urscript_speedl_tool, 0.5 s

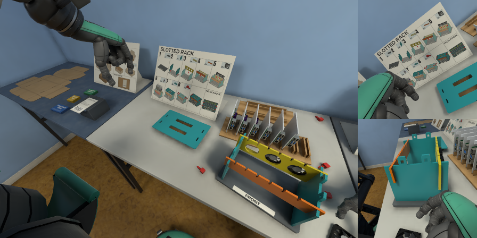R 404 434 53, -54 72 -44, -64 -1 77, 39, tips 15 10 125, 15 84 126, 6 43 74, -10 40 66, -21 39 60. L -171 163 359, 0 100 -1, -47 -1 -88, 36, tips 15 -12 125, 15 -82 125, 6 -44 74, -10 -40 66, -21 -39 59. Base. Head 28 37. Camera 1288, -4 69 72, 100 6 0

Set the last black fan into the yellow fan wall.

speedl(in_tool([-0.026, -0.007, 0.031, -0.01, 0.00, -0.03]), a=5) # right
rq_move(150) # right
set_thumb([0.000, 0.000, 0.000]) # right
set_index([0.000, 0.000, 0.000]) # right
set_middle([0.000, 0.000, 0.000]) # right
set_ring([0.000, 0.000, 0.000]) # right
set_little([0.000, 0.000, 0.000]) # right
speedl(in_tool([0.000, 0.000, 0.000, 0.00, 0.00, 0.00]), a=5) # left
rq_move(160) # left
set_thumb([0.000, 0.000, 0.000]) # left
set_index([0.000, 0.000, 0.000]) # left
set_middle([0.000, 0.000, 0.000]) # left
set_ring([0.000, 0.000, 0.000]) # left
set_little([0.000, 0.000, 0.000]) # left
set_base([0.000, 0.000, 0.000])
set_head([0.00, 0.00])
